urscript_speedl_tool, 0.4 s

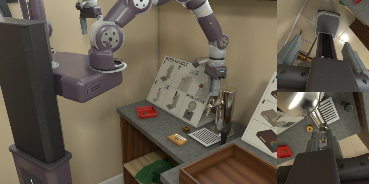R 316 440 1025, -1 100 -1, 26 -1 -97, 21. L -228 213 1258, 0 100 0, 83 0 -55, 94. Base. Camera 674, -1 39 92, 100 2 0

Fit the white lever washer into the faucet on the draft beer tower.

speedl(in_tool([0.000, 0.001, 0.024, 0.00, 0.00, 0.00]), a=5) # right
rq_move(212) # right
speedl(in_tool([0.000, 0.000, 0.000, 0.00, 0.00, 0.00]), a=5) # left
rq_move(0) # left
set_base([0.000, 0.000, 0.000])
